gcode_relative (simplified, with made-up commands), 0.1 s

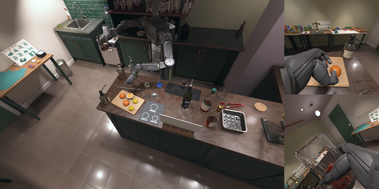R 640 -153 382, 49 86 -17, 87 -49 2, 81, tips 12 -9 103, 16 91 103, 2 90 106, -12 89 103, -23 88 85. L 620 336 178, 48 -45 -75, -65 -76 3, 12, tips 14 -22 91, 15 -57 92, 5 -37 62, -8 -34 56, -18 -33 50. Base. Camera 817 1277 1141, -21 -58 -79, -88 46 -10

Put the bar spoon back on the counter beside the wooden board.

T1 G91 G1 X0.2 Y0.3 Z0.0 A0.0 B0.0 C0.0 S71.8
M100 (base) 4.2 -3.0 3.3
